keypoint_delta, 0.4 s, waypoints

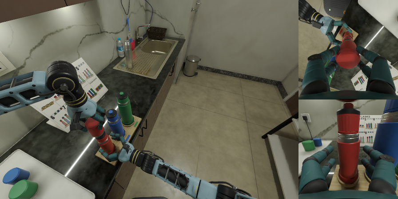R -200 584 240, -92 0 39, 39 0 92, 68, tips 19 -42 131, 19 42 131, -19 42 131, -19 -42 131. L -218 410 248, 0 100 0, -99 0 -17, 37, tips 19 26 131, 19 -27 131, -19 -28 131, -19 26 131. Base. Camera 1544, 0 74 68, 100 0 0

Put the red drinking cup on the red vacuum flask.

R487499506502501504499502496t500501500i500500500m500500500r500500500 L500500500514500503485500498t499486496i501524492m501524492r501478492 B501501500
